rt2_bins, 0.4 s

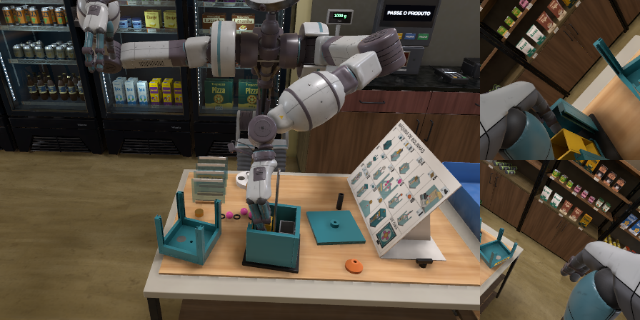R 495 -543 477, 0 0 -100, 100 0 0, 119, tips 21 -14 152, 30 130 154, 6 130 155. L 830 -31 119, 4 23 -97, -99 14 -1, 30, tips 22 -23 153, 22 -93 155, 9 -54 93. Base. Camera 1608 -92 764, -87 -1 -50, -2 100 1

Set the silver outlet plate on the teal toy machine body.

0 128 128 128 128 128 128 0 128 128 128 128 128 128 128 128 128 128 128 141 128 128 128 192 128 128 128 128 128 128 128 128 128 128 128 128
